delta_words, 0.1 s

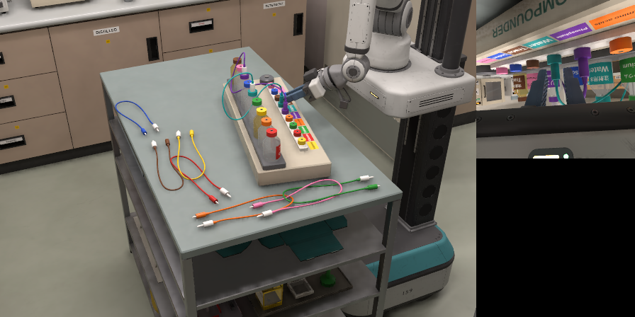R 133 826 1587, -80 53 27, -32 -1 -95, 22. Base. Camera 924, -1 55 84, 100 3 0

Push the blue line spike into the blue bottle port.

R right 22 up 31 near 25 tipnear 5 ccw 1 tipright 1
